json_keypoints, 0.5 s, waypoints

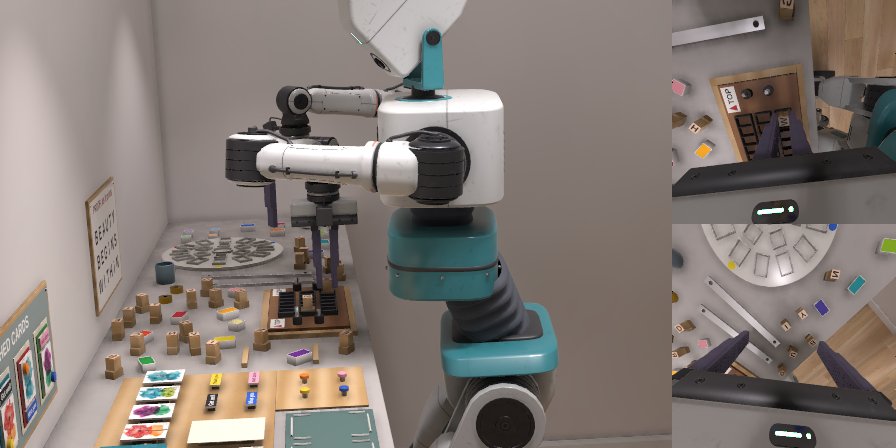R 360 -381 944, 0 0 -100, -74 -67 0, 128. L 271 -123 868, 0 0 -100, -99 -14 0, 17. Base. Camera 24 1797 1422, 11 -97 -22, -99 -11 -4
{"right": {"points": [360.3, -380.6, 1063.6, 415.4, -331.2, 943.6, 305.5, -430.3, 943.7]}, "left": {"points": [271.2, -123.0, 987.8, 252.5, -125.8, 867.8, 289.6, -120.5, 867.8]}, "base": [0.0, 0.0, 0.000]}

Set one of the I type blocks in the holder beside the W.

{"right": {"points": [360.1, -380.4, 1063.7, 415.2, -331.0, 943.7, 305.3, -430.2, 943.7]}, "left": {"points": [271.2, -123.0, 988.7, 245.6, -126.8, 868.8, 296.6, -119.6, 868.7]}}
